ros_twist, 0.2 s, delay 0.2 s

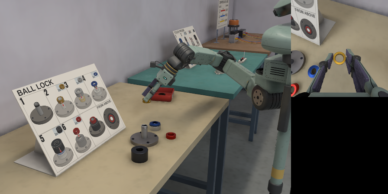R 650 287 972, 48 39 -79, 64 -76 1, 37. Base. Camera -257 1260 1423, 65 -69 -32, -73 -69 0

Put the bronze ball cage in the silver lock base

twist: {linear: {x: -0.178, y: 0.171, z: -0.006}, angular: {x: -0.02, y: -0.02, z: 0.32}}
gripper: {position: 0.028}
cmd_vel: {linear: {x: 0.000, y: 0.000}, angular: {z: 0.00}}
